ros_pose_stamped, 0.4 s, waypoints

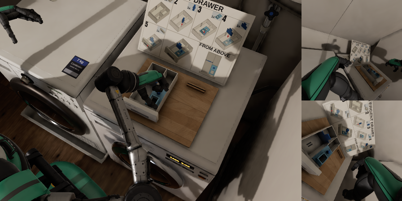R 558 -231 199, 12 -59 -80, 98 22 -1, 40, tips 15 9 124, 15 84 125, 6 43 74, -10 40 66, -21 39 59. L 433 299 248, 6 -90 -44, -99 0 -12, 96, tips 15 12 123, 21 -106 124, 4 -106 125, -13 -107 122, -28 -104 102. Base. Camera 222 -512 978, 34 33 -88, 66 -75 -2
right_pose: {position: {x: 0.5583, y: -0.2314, z: 0.1987}, orientation: {x: 0.591, y: 0.741, z: -0.205, w: 0.245}}
right_gripper: {position: 0.0399}
right_thumb: {thumb_x: 0.0150, thumb_y: 0.0090, thumb_z: 0.1243}
right_index: {index_x: 0.0152, index_y: 0.0841, index_z: 0.1252}
right_middle: {middle_x: 0.0060, middle_y: 0.0435, middle_z: 0.0739}
right_ring: {ring_x: -0.0097, ring_y: 0.0402, ring_z: 0.0659}
right_little: {little_x: -0.0214, little_y: 0.0389, little_z: 0.0593}
left_pose: {position: {x: 0.4326, y: 0.2986, z: 0.2479}, orientation: {x: 0.577, y: -0.622, z: 0.410, w: 0.335}}
left_gripper: {position: 0.0960}
left_thumb: {thumb_x: 0.0150, thumb_y: 0.0120, thumb_z: 0.1231}
left_index: {index_x: 0.0211, index_y: -0.1057, index_z: 0.1242}
left_middle: {middle_x: 0.0040, middle_y: -0.1062, middle_z: 0.1253}
left_ring: {ring_x: -0.0126, ring_y: -0.1069, ring_z: 0.1215}
left_little: {little_x: -0.0281, little_y: -0.1044, little_z: 0.1022}
base: {forward: 0.0000, left: 0.0000, turn_left: 0.000}

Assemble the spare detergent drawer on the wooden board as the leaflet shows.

finished: true
